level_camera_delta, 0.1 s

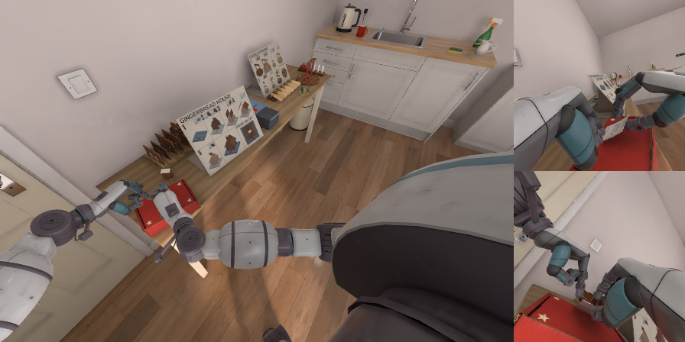R -353 613 392, -48 60 64, -31 -80 52, 15, tips 21 40 154, 30 76 154, 5 76 154. L -425 620 399, 48 79 37, -18 50 -85, 0, tips 29 -55 100, 26 -61 154, 8 -54 93. Base. Camera 1508, 0 76 66, 100 0 0

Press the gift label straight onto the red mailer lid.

R503509496500500500500t500500500i500500500m500499500 L522514517506503499500t500500500i500501500m500500500 B500500500
